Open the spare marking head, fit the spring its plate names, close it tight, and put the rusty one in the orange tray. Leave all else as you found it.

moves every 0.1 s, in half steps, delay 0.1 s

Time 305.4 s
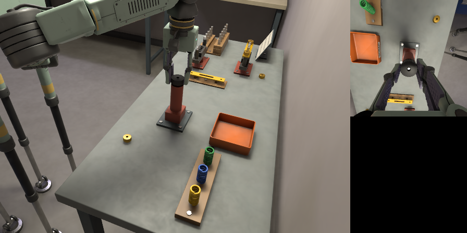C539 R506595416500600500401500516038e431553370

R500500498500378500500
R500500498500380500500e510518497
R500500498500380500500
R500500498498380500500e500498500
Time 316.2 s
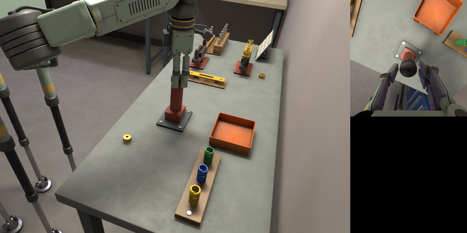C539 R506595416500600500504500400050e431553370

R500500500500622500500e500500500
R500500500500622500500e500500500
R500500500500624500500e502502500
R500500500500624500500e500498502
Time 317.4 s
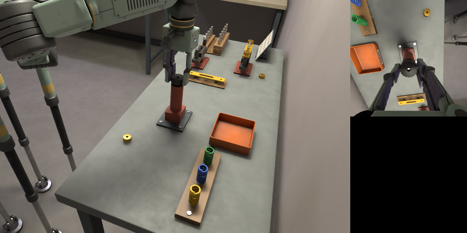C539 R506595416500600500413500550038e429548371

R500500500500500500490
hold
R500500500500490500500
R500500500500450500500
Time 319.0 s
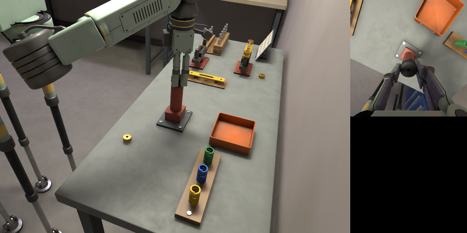C539 R506594416500600500528500404038e435561368

R500500498500378500500e496494500
R502500498500378500500e502502500
R502500498500376500500e498496500
R502500500500380500500
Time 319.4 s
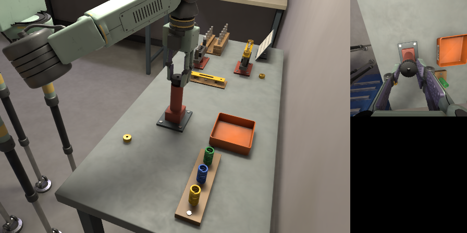C539 R506594416500600500593500463038e435561368

R500500498500380500500e498498500
R502498498500380500500e500500500
R502496498500378500500e498492502
R502494500500378500500e502500502
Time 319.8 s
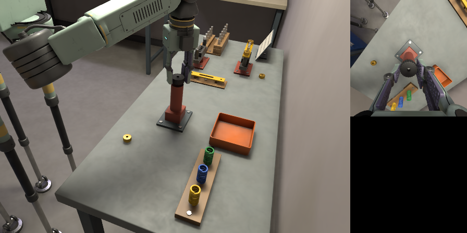C539 R506594416500600500587500549038e435561368

R500492500500378500500e498494502
R500494500500378500500e502502500
R500494500500388500500
R500498500500430500500
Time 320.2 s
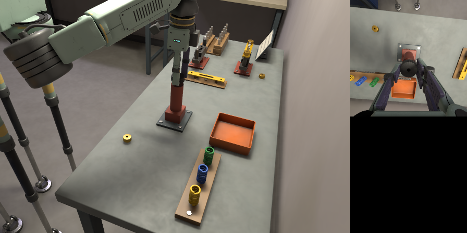C539 R506593416500600500515500599038e435561368

R500500500500474500500
R500500500
hold
R500500500
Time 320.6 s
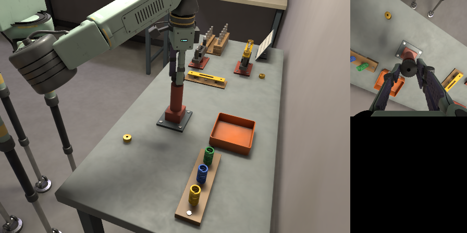C539 R506593416500600500484500599038e437563368

R500490500
R500478500
R500474500
R498474498
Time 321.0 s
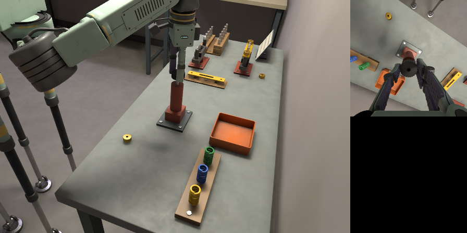C539 R506590416500600500484500599038e437562368

R489478485500504500500
R475482468500512500500
R457492443500520500500e440494473
R444500426500524500500e409478470
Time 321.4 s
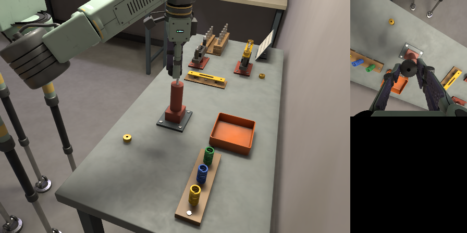C539 R502586412500600500490500599038e434560367

R437514417500530500500e397484469
R439530425500534502500e409506470
R457564443500538502500e431528472
R475592464500538502500e452536476
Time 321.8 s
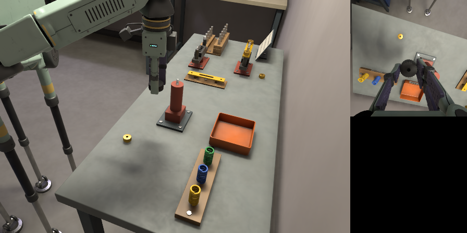C539 R490590395500600500513500599038e414559361

R489610485500534500500
R498610496500530500500
R500608502500526500500
R500598500500522500500
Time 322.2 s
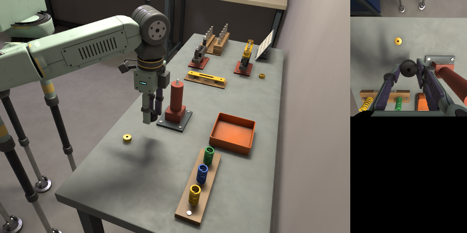C539 R488613392499600500537500593038e407568356

R498576500
R500552500500504500500
R500532500
R500524500
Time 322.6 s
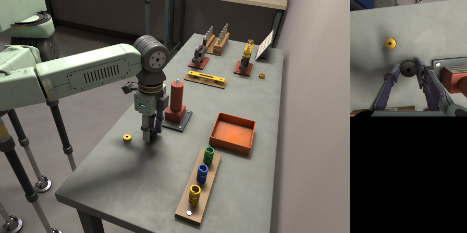C539 R488628392499600500544500590038e406575354

R500514500
hold
hold
R500506500500500500516
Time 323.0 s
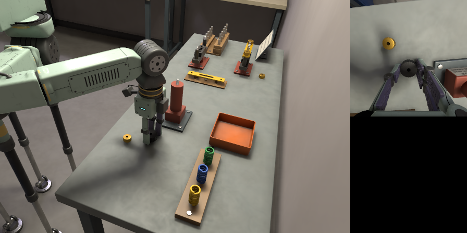C539 R488630392500600500544500590038e406576354

hold
hold
hold
hold
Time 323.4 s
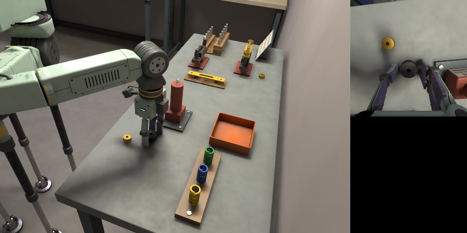C539 R488631392500600500544500590054e406577354

hold
R500490500
R500474500
R500450500
